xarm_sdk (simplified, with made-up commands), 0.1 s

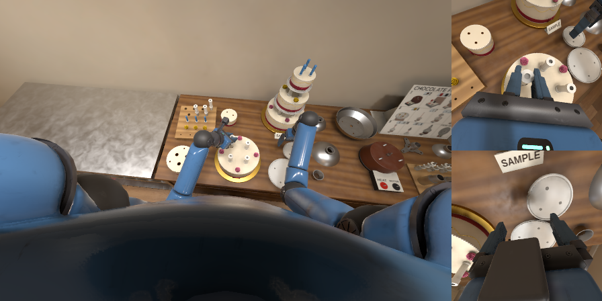R 515 -300 110, 0 0 -100, 0 -100 0, 94. L 479 13 188, 51 -49 -71, -69 -72 0, 24. Base. Camera 91 6 854, 42 5 -90, 11 -99 0
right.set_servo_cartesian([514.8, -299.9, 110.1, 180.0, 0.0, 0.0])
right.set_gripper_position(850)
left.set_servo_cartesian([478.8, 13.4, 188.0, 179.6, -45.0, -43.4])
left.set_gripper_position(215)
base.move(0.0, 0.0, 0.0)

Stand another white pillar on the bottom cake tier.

right.set_servo_cartesian([515.0, -299.7, 110.2, 180.0, 0.0, 0.0])
left.set_servo_cartesian([479.0, 13.4, 179.7, 179.7, -44.9, -43.5])
left.set_gripper_position(163)
base.move(0.0, 0.1, 0.0)
